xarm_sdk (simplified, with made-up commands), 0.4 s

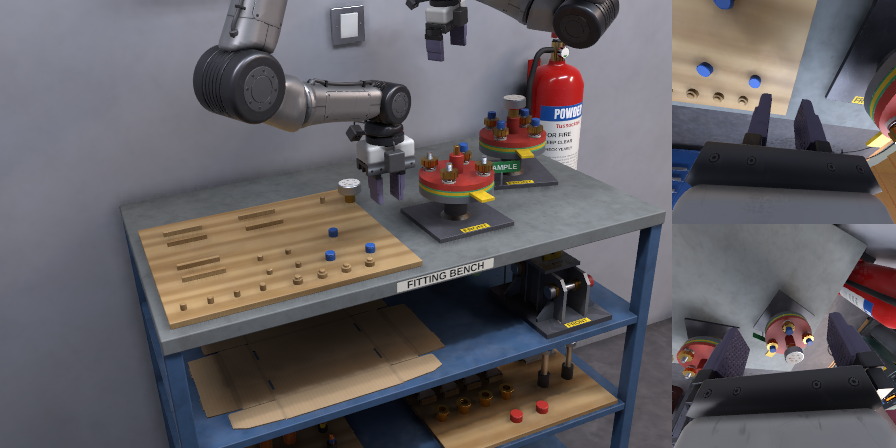R 417 -243 292, 10 -13 -99, 43 -89 16, 94. L 105 103 114, 0 0 -100, -7 -100 0, 30. Base. Camera -942 685 609, 83 -37 -42, -44 -90 -6
right.set_servo_cartesian([416.9, -242.6, 291.7, 170.8, -1.8, 26.3])
right.set_gripper_position(850)
left.set_servo_cartesian([104.6, 102.8, 114.4, 179.8, -0.2, -4.1])
left.set_gripper_position(271)
base.move(0.0, 0.0, 0.0)

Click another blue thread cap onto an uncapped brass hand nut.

right.set_servo_cartesian([416.8, -242.7, 291.6, 170.8, -1.8, 26.3])
left.set_servo_cartesian([90.1, 149.4, 55.8, 179.8, -0.2, -4.1])
base.move(0.0, -0.1, 0.0)
